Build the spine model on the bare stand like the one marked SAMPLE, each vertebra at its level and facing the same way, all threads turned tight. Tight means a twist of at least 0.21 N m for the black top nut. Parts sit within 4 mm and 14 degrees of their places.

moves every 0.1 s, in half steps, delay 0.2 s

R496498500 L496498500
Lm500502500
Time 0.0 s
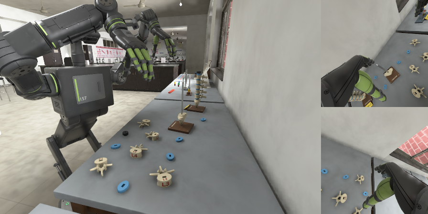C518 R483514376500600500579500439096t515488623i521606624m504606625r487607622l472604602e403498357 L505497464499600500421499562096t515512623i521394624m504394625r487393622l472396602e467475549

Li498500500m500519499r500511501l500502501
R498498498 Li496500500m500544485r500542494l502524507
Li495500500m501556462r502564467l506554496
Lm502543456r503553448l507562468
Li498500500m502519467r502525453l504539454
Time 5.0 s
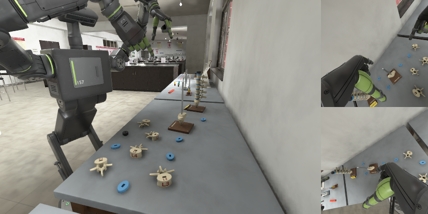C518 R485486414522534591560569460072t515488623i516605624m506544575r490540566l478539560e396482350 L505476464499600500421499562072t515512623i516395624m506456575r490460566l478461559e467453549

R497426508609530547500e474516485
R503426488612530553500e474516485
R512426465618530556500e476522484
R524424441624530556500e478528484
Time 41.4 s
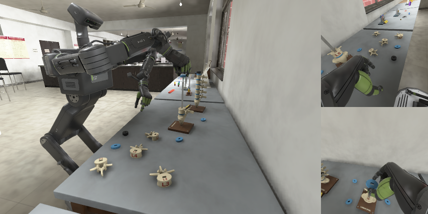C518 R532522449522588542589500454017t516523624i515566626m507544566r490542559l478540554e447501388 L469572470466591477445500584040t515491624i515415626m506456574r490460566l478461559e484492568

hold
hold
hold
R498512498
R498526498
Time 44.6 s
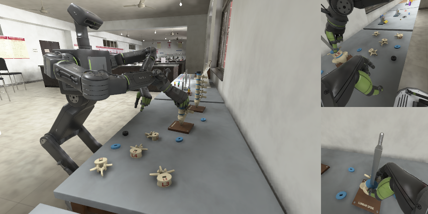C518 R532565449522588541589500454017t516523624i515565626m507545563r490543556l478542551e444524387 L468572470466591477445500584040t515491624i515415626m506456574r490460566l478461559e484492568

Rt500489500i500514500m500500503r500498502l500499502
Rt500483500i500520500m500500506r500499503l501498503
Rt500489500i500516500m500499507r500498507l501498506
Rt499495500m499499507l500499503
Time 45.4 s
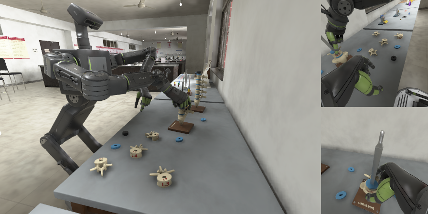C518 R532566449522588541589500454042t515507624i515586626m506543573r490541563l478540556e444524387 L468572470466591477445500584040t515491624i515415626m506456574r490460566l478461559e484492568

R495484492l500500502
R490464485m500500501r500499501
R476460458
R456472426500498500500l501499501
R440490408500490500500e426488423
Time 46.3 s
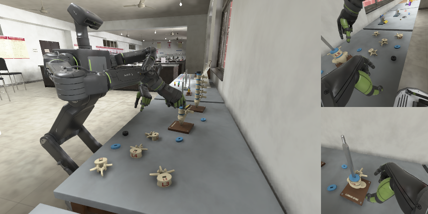C518 R520560430519589542591500459042t515507624i515586626m507543574r490540566l479539560e429520371 L468572470466591477445500584040t515491624i515415626m506456574r490460566l478461559e484492568

R421532420498474500500
R421532420498474500500
R421532420498474500500
R422532422498474500500
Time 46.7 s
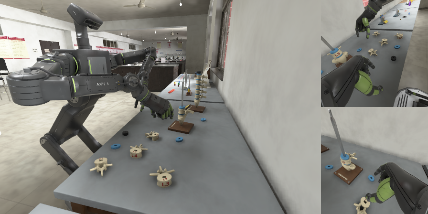C518 R502567413511589544597500476042t515507624i515586626m507543574r490540566l479539560e406519359 L468572470466591477445500584040t515491624i515415626m506456574r490460566l478461559e484492568

R421534420498476500500
R430536429498478500500
R442540440498480500500
R460540462498484500500
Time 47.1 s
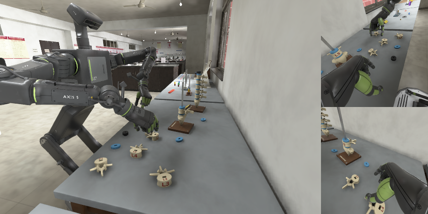C518 R485574396503590544600500494042t515507624i515586626m507543574r490540566l479539560e387517355 L468572470466591477445500584040t515491624i515415626m506456574r490460566l478461559e484492568

R478536480
R489524493
R496510500
R498500502
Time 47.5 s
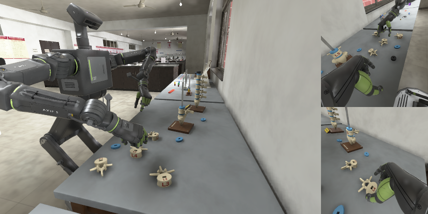C518 R475583386498590544600500505042t515507624i515586626m507543574r490540566l479539560e381517355 L468572470466591478445500584040t515491624i515415626m506456574r490460566l478461559e484492568

hold
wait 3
R500496504
hold
hold
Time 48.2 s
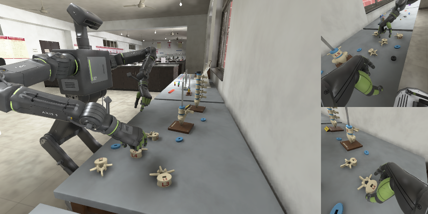C518 R475584386497590543600500505042t515507624i515586626m507543574r490540566l479539560e381518355 L468572470466591478445500584040t515491624i515415626m506456574r490460566l478461559e484492568

R498500504
R498516502
R498534502
R500538502e510506501
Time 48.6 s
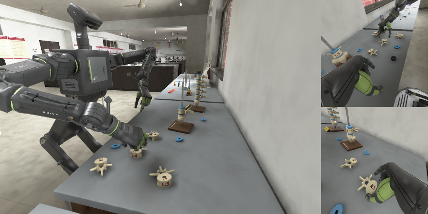C518 R475585386498590543600500505042t515507624i515586626m507543574r490540566l479539560e381518355 L468572470466591478445500584040t515491624i515415626m506456574r490460566l478461559e484492568

R500530502
R500514500
hold
hold
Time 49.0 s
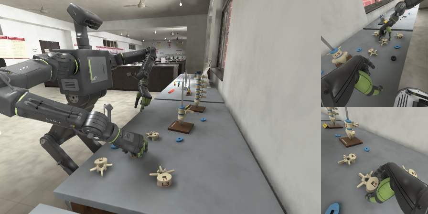C518 R475592386497590544600500505042t515507624i515586626m507543574r490540566l479539560e383519356 L468572470466591478445500584040t515491624i515415626m506456574r490460566l478461559e484492568

hold
Rt500504500i500496500
hold
Rt500504500
Rt500504500i500496500
Ri500496500
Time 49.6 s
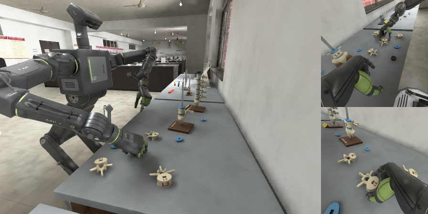C518 R475593386497590543600500505038t515510624i515584626m507543575r490540566l479539560e383520356 L468572470466591478445500584040t515491624i515415626m506456574r490460566l478461559e484492568

Rt500503500i500496500
Rt500503500i500495500
Rt500504500i500495500
Rt500504500i500494500
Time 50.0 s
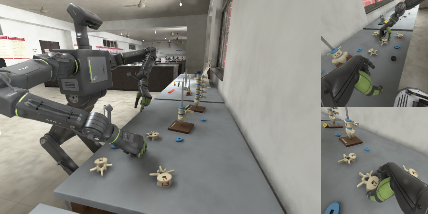C518 R475593386497590543600500505032t515514624i515579626m507543574r490540566l479539560e383520356 L468572470466591478445500584040t515491624i515415626m506456574r490460566l478461559e484492568

Rt500502500i500497500
Rt501507499i501493499m500500498r500500499l500501498
Rt501513498i501488497m500500497r500500497l501500497
Rt501515498i501486497m500500497
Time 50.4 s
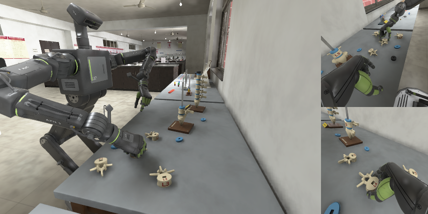C518 R475593386497590543600500505030t515515625i515576626m507543574r490540566l479539560e383520356 L468572470466591478445500584040t515491624i515415626m506456574r490460566l478461559e484492568

Rt501516497i501485497m500500497r500500497l501500497
Rm500500497r500500497
Rm500500497l500500497
Rt500515498m500500497r500500497l500500498
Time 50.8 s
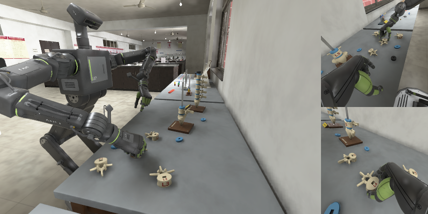C518 R475593386497590543600500505027t515517624i515574625m507543571r490540563l479539556e383520356 L468572470466591478445500584040t515491624i515415626m506456574r490460566l478461559e484492568

hold
Rm500500497r500501497l500501498
hold
R498484502m500500497l500501498
R498462504r499501498
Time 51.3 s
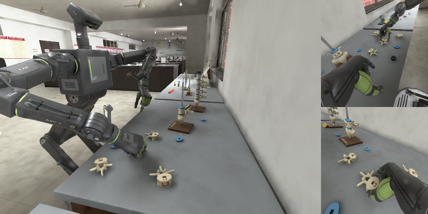C518 R475593386497590543600500505027t515517624i515575625m507543567r490540559l479539554e383520356 L468572470466591478445500584040t515491624i515415626m506456574r490460566l478461559e484492568

R505434510500510498500
R516414520502524500500m500501499r500501499l500501499
R524414534502534502500
R528426539500540502500m500501499r500502499
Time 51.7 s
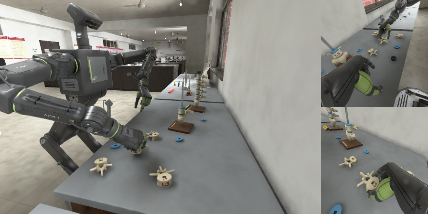C518 R475586387499590543600500503027t515517624i515574625m507543564r490541557l479540552e381517355 L468572470466591478445500584040t515491624i515415626m506456574r490460566l478461559e484492568

R530440541500542500500
R533440545502546500500
R539430550502554500500
R546420556502562502500
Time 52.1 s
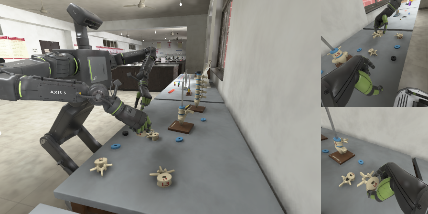C518 R482570394510590542597500475028t515517624i515574625m507544563r490543556l478541551e382514355 L468572470466591478445500584040t515491624i515415626m506456574r490460566l478461559e484492568

R550412561500568500500
R553410563500570500500
R555410565500570500500
R555410565500570502500
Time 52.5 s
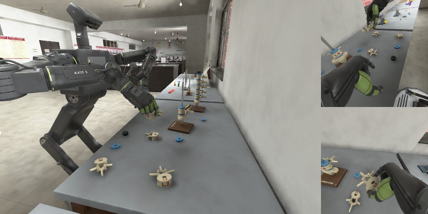C518 R492554404528590534577500436028t515517624i515574625m507545563r490543556l478541551e399515357 L468572470466591478445500584040t515491624i515415626m506456574r490460566l478461559e484492568

R553410567500570502500e653438603 Le500500500
R553412571500568502500e631402617
R554416577500566502500e606382632
R552426577500558502500t499515497e576386637
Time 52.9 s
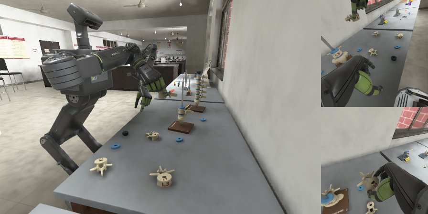C518 R505535417541590516536501407028t515517624i515575625m507545563r490543556l478541551e433508372 L468572470466591478445500584040t515491624i515415626m506456574r490460566l478461559e484492568

R548442576500544500500e553416629
R541460568500528498500e535446611
R529480551500514500500e520466582
R518490534500506500500e510476555
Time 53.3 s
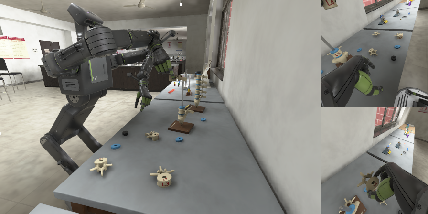C518 R518519432544590498494500400028t514517624i515575625m507545563r490543556l478541551e451485400 L468572470466591477445500584040t515491624i515415626m506456574r490460566l478461559e484492568

R508494515e503488526
R500496504e501496508
hold
hold
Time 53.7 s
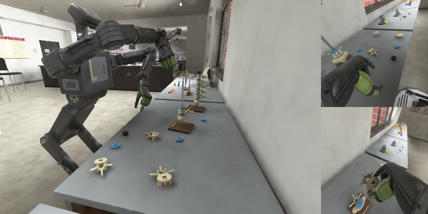C518 R523517440543590494487500401028t514517624i515575625m507545563r490543556l478541551e454480413 L468572470466591477445500584040t515491624i515415626m506456574r490460566l478461559e484492568

hold
hold
R496500496
R495500494
hold
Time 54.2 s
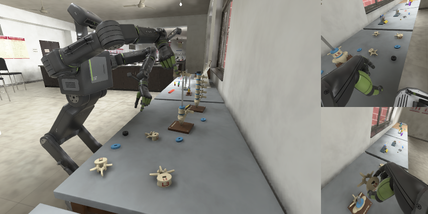C518 R523517440544590494487500401028t514517624i515575625m507545563r490543556l478541551e454480413 L468572470466591477445500584040t515491624i515415626m506456574r490460566l478461559e484492568

hold
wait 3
Rt502515498
hold
hold
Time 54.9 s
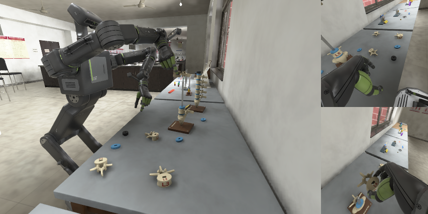C518 R523517440544590495487500401028t514517624i515575625m507545563r490543556l478541551e454480413 L468572470466591477445500584040t515491624i515415626m506456574r490460566l478461559e484492568

R510498515e502492524
R525498530500496500500e504488544
R534498541500494498500e511500553
R534500541e513514553
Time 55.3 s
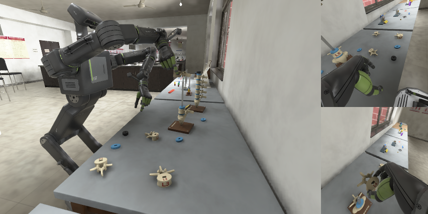C518 R523517441543590495487500401028t515517624i515575625m507545563r490543556l478541551e454479414 L468572470466591477445500584040t515491624i515415626m506456574r490460566l478461559e484492568

R527504531500496500500
R516508518
R505510508
R498512500
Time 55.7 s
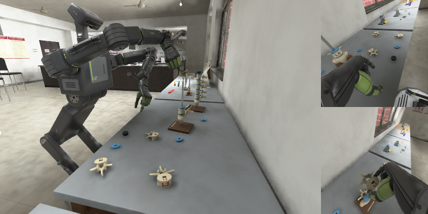C518 R531518449543590496491500400028t515517624i515574625m507545563r490543556l478541551e456480425 L468572470466591477445500584040t515491624i515415626m506456574r490460566l478461559e484492568

hold
hold
R498498500
hold
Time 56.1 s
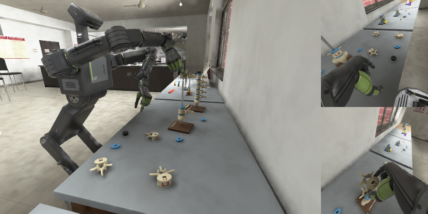C518 R532520450544590496491500400028t515517624i515574625m507545563r490543556l478541551e457482426 L468572470466591477445500584040t515491624i515415626m506456574r490460566l478461559e484492568

R496500498
R496510498
R498524498
R498536498
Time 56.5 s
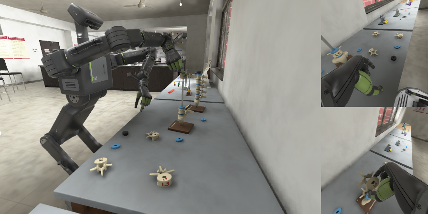C518 R532521450544590496491500400028t515517624i515574625m507545563r490543556l478541551e457482427 L468572470466591477445500584040t515491624i515415626m506456574r490460566l478461559e484492568

R498544498
R498566498t500515497
R498584498e513558491
R500592498e513576491
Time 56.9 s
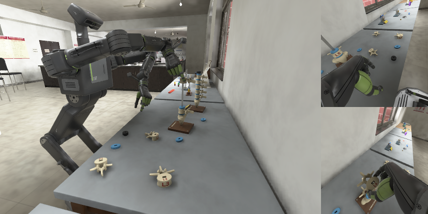C518 R532528450544590496491500400027t515517624i515574625m507545563r490543556l478541551e458486425 L468572470466591477445500584040t515491624i515415626m506456574r490460566l478461559e484492568

R500592498502500500500e509578491
R498582498e506566495
R498566498e504558500
R498546500
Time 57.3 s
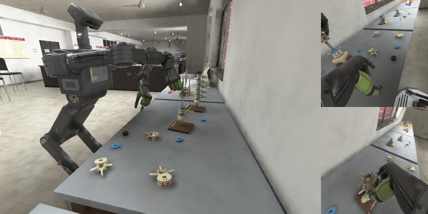C518 R532547450544590497492500400027t513517624i515574625m507545563r490543556l478541551e461500423 L468572470466591477445500584040t515491624i515415626m506456574r490460566l478461559e484492568

R498532498
R498514498
hold
hold
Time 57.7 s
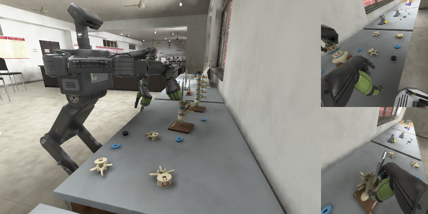C518 R532559451544590497492500400027t513517624i515575625m507545563r490543556l478541551e461509423 L468572470466591477445500584040t515491624i515415626m506456574r490460566l478461559e484492568

Rt501508499i501493499 Lt500496500i500504500
Rt499500500i499500500
Rt500498500i500502500 Lt500496500i500504500
Rt500496500i500504500 Lt500496500i500504500
R498498500t501494500i501507500m500499503r500499502l500499501 Li500505500
Rm500500506r500497503l501497503 Lt500497500
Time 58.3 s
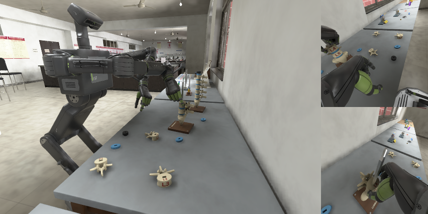C518 R532559450544590497492500400030t513515624i514576625m507545563r490543556l478541551e461509423 L468572470466591477445500584035t515487624i515419626m506456574r490460566l478461559e484492568

Rt501498500m500498507r500498506l501498505 Lt500497500i500504500
Rt501500500m500500506r500499504 Lt500492499i500508499m500500498r500499498l501499498
R498496498m500500505l500500503 Lt500499500i500500499m500500501r500499500l501500500
Rm500501504r500501504l500501503 Li500498500m500500501r500500501
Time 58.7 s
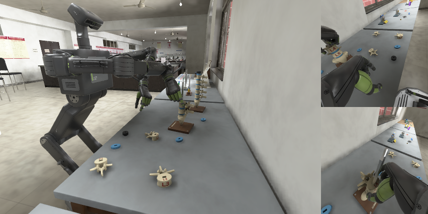C518 R532560451544590497492500400038t514510624i515582625m507544568r490540559l479539554e461510423 L468572470466591477445500584029t515484624i515424626m506456574r490460566l478461559e484492568

R490484499 L495500486
R478464498r500500502l500500502 L488504463l500500501
R456456484500492500500r500500502l500500502 L481510434500500502500
R430462461500482500500r500499501 L474514404
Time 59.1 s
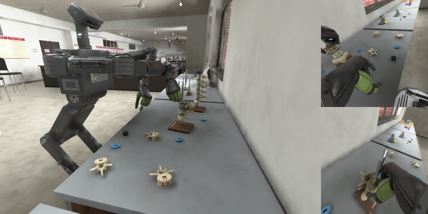C518 R532558451544590497492500400038t515511624i515583625m507544574r490541564l478540558e461509423 L468572469466591477445500584027t515482624i515424625m506456575r490460566l479461559e485493567

R438474426500468500500 L470516386498500502500e527538391
R479482392500452502500r500499501 L468516381
R513486372498444502500e426478361 L468516379498500502500
R525488369498440502500 L468518381496500502500
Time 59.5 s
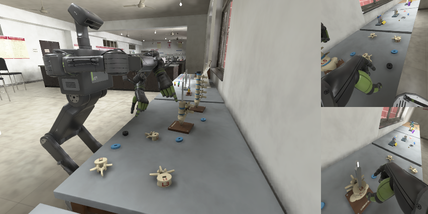C518 R521551444544590502505500400038t515511624i515583625m507544574r490541566l478539560e456505405 L463575451464590477445499584028t515483624i515424626m506456575r490460567l479461560e490500549

R524488379498444502500 L470516384e487536391
R523486391498450500500 L470516384496500500500e477530388
R519488414500460500500 L471520392e473552408
R514490438500470500500 L475530408498498502500e469584431
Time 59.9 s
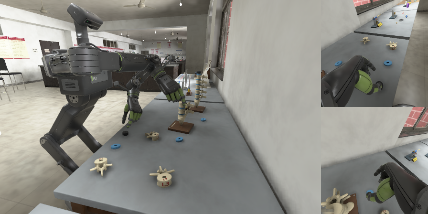C518 R524549417537591519545500411038t515511624i515583625m507544574r490540566l478540560e439502378 L456580425462590476446499584028t515483624i515424626m506456575r490460567l479461560e489508524

R509494467498482498500 L484534437498498502500e472590459
R505496489 L493536467e476578480
L497526488e486550497
R498498502500500500500 L500512500e492526497
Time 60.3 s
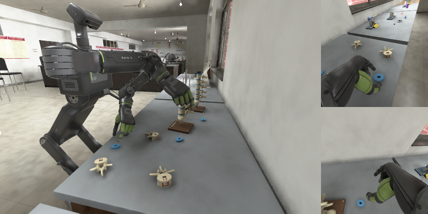C518 R527548402532591527564500424038t515511624i515583625m507544574r490540566l478540560e429503370 L450586405461589476446499584028t515483624i515424626m506456575r490460567l479461560e483522508

L500502502e498506500
hold
hold
hold
